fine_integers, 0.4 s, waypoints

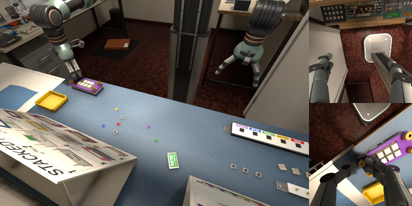R 375 -398 55, 0 0 -100, 53 85 0, 20, tips 0 -19 146, 12 18 146, -12 18 147. L 173 263 62, -1 -1 -100, -13 -99 1, 126, tips 0 75 145, 12 -74 147, -12 -74 147. Base. Camera 757 152 471, -61 -27 -75, -37 93 -3
37526,-39767,5545,8662,30187,2,1987,0,-1889,14551,1152,1794,14647,-1151,1821,14660,17282,26276,6227,31280,-2059,-107,12610,0,7515,14544,1151,-7409,14653,-1151,-7409,14653,0,0,0

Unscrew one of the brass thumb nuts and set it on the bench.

37382,-39464,5510,20986,23378,2,2025,0,-1816,14541,1151,1781,14652,-1152,1836,14656,17295,26283,6223,31281,-2060,-106,12610,0,7516,14543,1151,-7410,14652,-1151,-7410,14652,-5,3,-1
